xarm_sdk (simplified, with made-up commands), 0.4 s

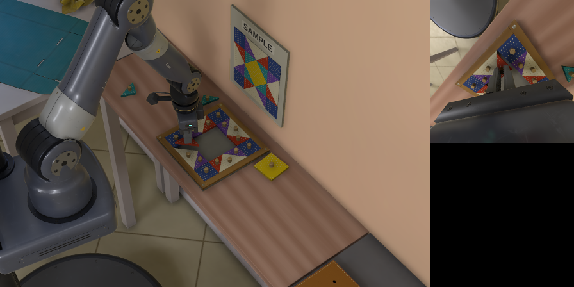R 429 108 52, 0 0 -100, 28 96 0, 9. Base. Camera -40 -1082 1496, 28 59 -76, 90 -43 -1
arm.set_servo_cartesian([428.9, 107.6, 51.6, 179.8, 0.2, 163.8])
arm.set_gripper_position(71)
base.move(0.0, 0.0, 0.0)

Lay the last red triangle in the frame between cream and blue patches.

arm.set_servo_cartesian([428.8, 107.4, 33.1, 180.3, 0.3, 163.8])
arm.set_gripper_position(3)
